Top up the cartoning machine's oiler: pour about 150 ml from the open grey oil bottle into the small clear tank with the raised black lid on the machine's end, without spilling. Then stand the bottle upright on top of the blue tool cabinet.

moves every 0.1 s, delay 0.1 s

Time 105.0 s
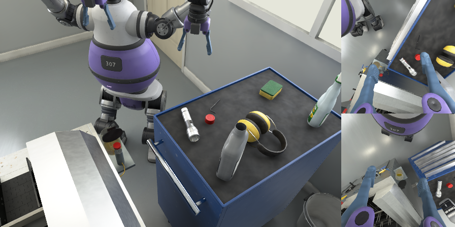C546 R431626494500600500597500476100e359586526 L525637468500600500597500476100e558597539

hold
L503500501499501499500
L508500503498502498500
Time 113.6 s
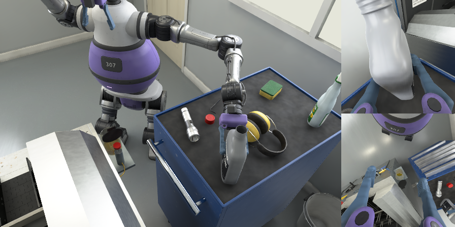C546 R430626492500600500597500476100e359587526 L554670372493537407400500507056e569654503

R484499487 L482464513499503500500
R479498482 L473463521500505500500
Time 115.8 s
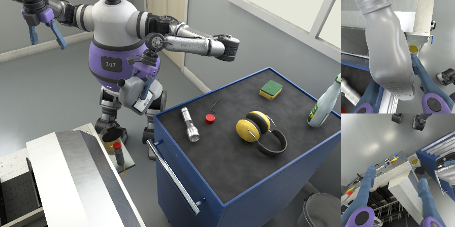C546 R394625456500600500597500476100e349598516 L465677446466581453419500559055e560649490

L483543521513506490500
L488544517514506489500
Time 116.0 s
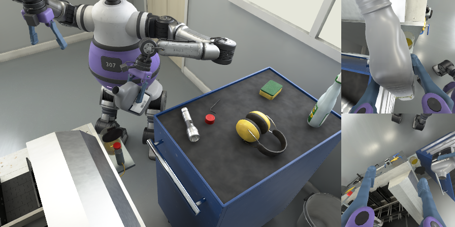C546 R394625456500600500597500476100e349598516 L462685450469586460421500562055e558649488

L491544514514505489500
L494541511513504489500
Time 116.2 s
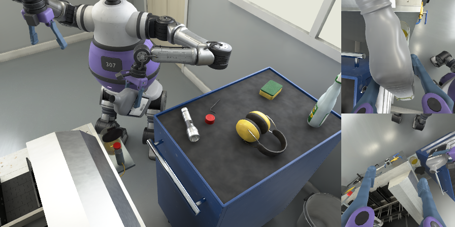C546 R394625456500600500597500476100e349598516 L459698454477594474425500566055e550652480

L495536508511504490500
L497529505509503492500
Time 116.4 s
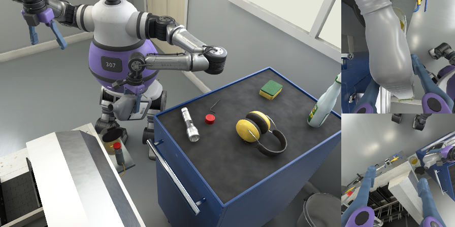C546 R394625456500600500597500476100e349598516 L458707456484597483427500568055e546655476

L499522503507502494500
L500513501505501496500
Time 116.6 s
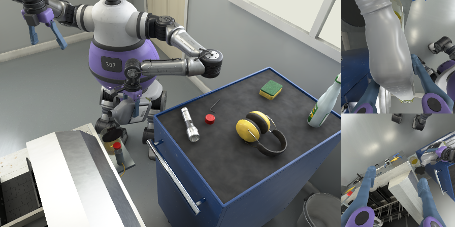C546 R394625456500600500597500476100e349598516 L457712456489599489428500569055e543657475

L499506500503501497500
hold
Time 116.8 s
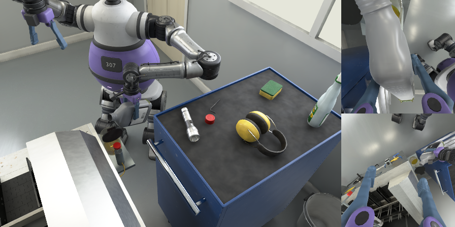C546 R394625456500600500597500476100e349598516 L457714456490599491428500570055e542658474

L500499501
hold
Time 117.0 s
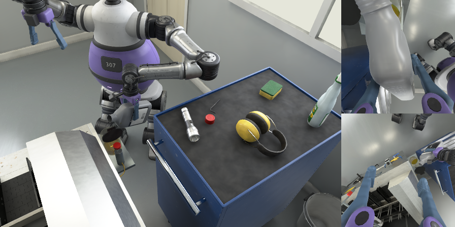C546 R394625456500600500597500476100e349598516 L457715456491599491428500570055e541658473

hold
L501497501503500497500
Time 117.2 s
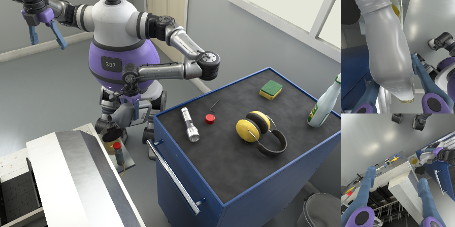C546 R394625456500600500597500476100e349598516 L457715457491599491428500570055e541658474

L502497503507500493500
L502499503509500491500e487496491
